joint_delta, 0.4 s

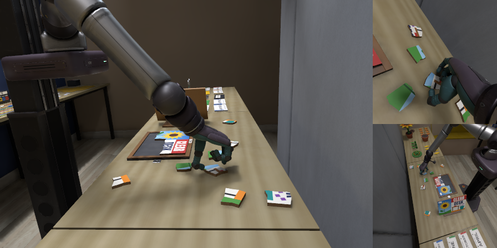R joints 58 84 34 74 10 19 -94, 560 -235 12, 0 0 -100, 87 49 0, 34, tips 15 13 110, 15 81 111, 6 43 74, -10 40 66, -22 39 60. Torso joints 796. Base. Camera 580 -870 319, -13 95 -27, 99 11 -7

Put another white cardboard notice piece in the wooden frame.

R500515501491497497494492t501505497i502494496m500500499r500500500l500500500 B500500500
